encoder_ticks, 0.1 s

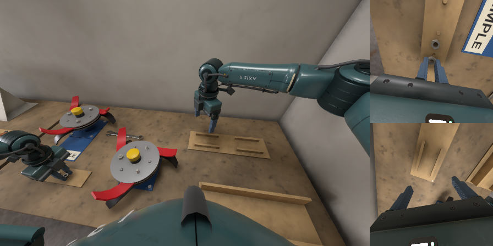R joints 98 18 -100 80 -81 83 -58, 511 -51 166, 0 1 -100, -87 -49 0, 98. L joints 95 94 -121 106 -99 66 -84, 314 495 23, 0 1 -100, 99 -14 0, 16. Torso joints 444. Base. Camera 112 5 527, 73 4 -68, 6 -100 0
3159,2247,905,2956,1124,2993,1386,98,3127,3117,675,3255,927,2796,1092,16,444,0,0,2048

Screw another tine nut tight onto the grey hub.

3159,2248,905,2957,1124,2993,1386,98,3130,3121,682,3261,927,2805,1094,10,444,0,0,2048
